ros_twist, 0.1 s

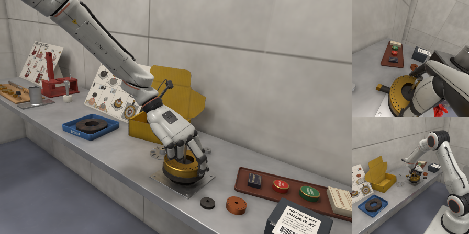R 624 -379 869, 26 -9 -96, -21 -98 3, 131, tips 20 -10 177, 34 143 179, 8 142 179, -15 61 80, -31 60 72. Camera -5 -717 1285, 80 49 -36, 54 -84 7

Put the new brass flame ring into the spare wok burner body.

twist: {linear: {x: 0.000, y: -0.002, z: 0.096}, angular: {x: 0.00, y: 0.00, z: 0.00}}
gripper: {position: 0.132}
thumb: {thumb_x: 0.000, thumb_y: 0.000, thumb_z: 0.000}
index: {index_x: 0.000, index_y: 0.000, index_z: 0.000}
middle: {middle_x: 0.000, middle_y: 0.015, middle_z: 0.002}
ring: {ring_x: 0.000, ring_y: 0.000, ring_z: 0.000}
little: {little_x: 0.000, little_y: 0.000, little_z: 0.000}
